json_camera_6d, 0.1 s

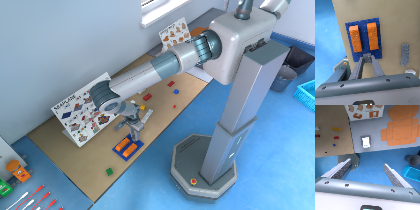R 509 -672 1449, 0 67 74, 81 -44 40, 128. L -142 200 1343, -1 68 74, -77 -47 43, 31. Base. Camera 1168, 0 -67 -74
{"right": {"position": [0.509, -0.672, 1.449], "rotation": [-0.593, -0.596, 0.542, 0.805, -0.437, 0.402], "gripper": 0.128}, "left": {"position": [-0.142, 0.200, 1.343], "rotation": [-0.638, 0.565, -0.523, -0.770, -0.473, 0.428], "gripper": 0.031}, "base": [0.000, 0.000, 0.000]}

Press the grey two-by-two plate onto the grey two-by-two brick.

{"right": {"position": [0.509, -0.672, 1.449], "rotation": [-0.593, -0.596, 0.541, 0.805, -0.437, 0.401], "gripper": 0.128}, "left": {"position": [-0.142, 0.205, 1.351], "rotation": [-0.639, 0.568, -0.518, -0.769, -0.474, 0.428], "gripper": 0.000}, "base": [0.000, 0.000, 0.000]}
